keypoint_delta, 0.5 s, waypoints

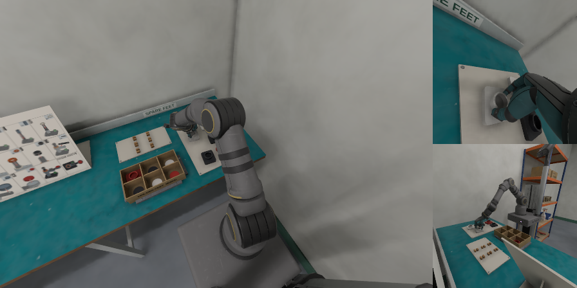R -125 653 579, 0 100 0, 38 0 93, 19, tips 13 17 104, 12 61 105, 5 37 59. Base. Camera 1485, 0 79 61, 100 0 0

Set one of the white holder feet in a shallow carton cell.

R499466499506500513493500485t501520495i503480494m500500496 B500500500
